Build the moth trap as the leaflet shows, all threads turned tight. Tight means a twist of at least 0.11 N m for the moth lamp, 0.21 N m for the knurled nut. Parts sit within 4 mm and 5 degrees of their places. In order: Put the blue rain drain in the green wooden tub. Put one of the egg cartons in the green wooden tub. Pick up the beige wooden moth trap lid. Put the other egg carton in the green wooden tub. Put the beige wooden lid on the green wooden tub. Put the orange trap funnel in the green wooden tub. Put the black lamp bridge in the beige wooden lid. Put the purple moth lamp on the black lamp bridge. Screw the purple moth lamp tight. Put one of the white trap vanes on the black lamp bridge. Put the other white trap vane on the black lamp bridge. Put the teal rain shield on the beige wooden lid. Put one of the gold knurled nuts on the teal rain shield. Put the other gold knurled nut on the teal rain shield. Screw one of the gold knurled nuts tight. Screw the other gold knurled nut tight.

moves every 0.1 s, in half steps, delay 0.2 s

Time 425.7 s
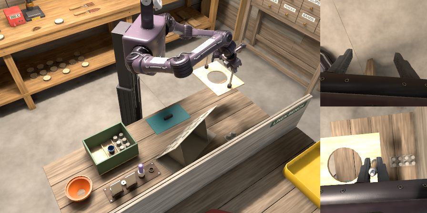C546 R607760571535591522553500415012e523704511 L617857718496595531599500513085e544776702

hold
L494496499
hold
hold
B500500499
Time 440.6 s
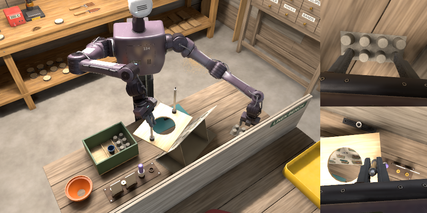C546 R491760468535591477446500416012e400704519 L641856540509598515585500448085e586771587

L497548503
L497540503
L497530503
L496516501
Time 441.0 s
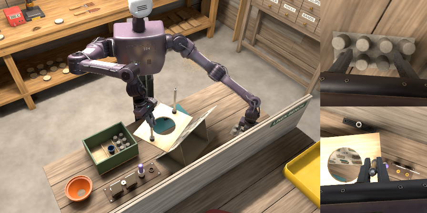C546 R491760468535591478446500416012e400704519 L641869540509598515585500448085e584773582

hold
hold
L497496503500498500497
L497496503500498500496
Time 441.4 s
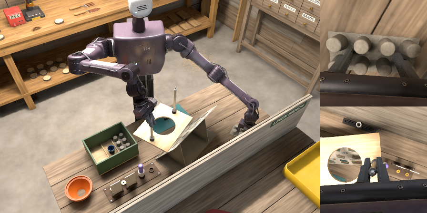C546 R491760468535591477446500416012e400704519 L641872540509598515585500448085e583773581

hold
hold
L495496503500500498497
hold
